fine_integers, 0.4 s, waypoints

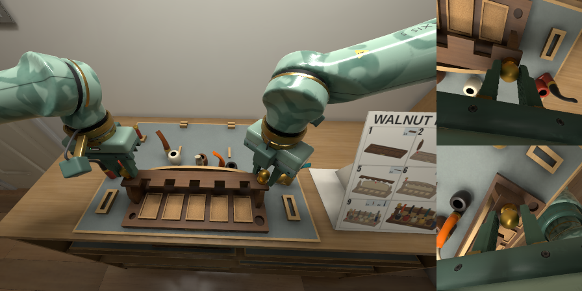R 402 -97 140, 0 0 -100, -72 -70 0, 32. L 402 227 138, 0 0 -100, -1 100 0, 24. Base. Camera 197 2 455, 68 2 -73, 3 -100 0
40195,-9731,13982,28955,-12185,-15,3223,40175,22679,13787,-210,31411,-1,2428,0,0,0

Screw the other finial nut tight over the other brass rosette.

40217,-9719,13969,31405,1036,-24,3222,40134,22718,13427,12940,28701,-34,0,-3,0,-2
